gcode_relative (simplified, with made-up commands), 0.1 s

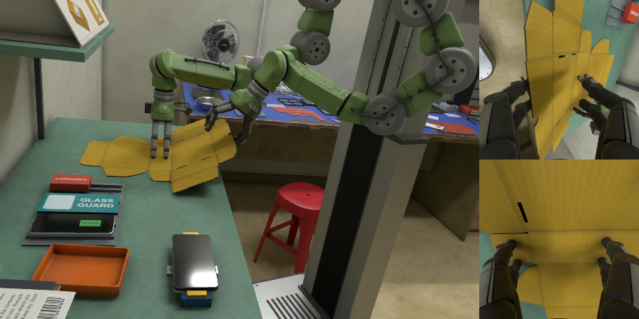R 527 -251 856, 1 0 -100, 27 96 0, 126, tips 18 -74 146, 18 74 146, -18 74 147, -18 -74 147. L 396 -98 948, 50 -21 -84, 81 -23 54, 71, tips 18 43 147, 18 -44 147, -18 -45 147, -18 42 147. Base. Camera 869 924 1336, -44 -82 -38, -90 42 13

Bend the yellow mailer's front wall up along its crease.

T1 G91 G1 X0.0 Y0.0 Z0.0 A0.0 B0.0 C0.0 S117.0
T1 M100 (index) 0.0 0.9 0.9
T2 G91 G1 X14.0 Y-3.2 Z18.2 A-0.2 B-0.7 C-0.1 S70.3
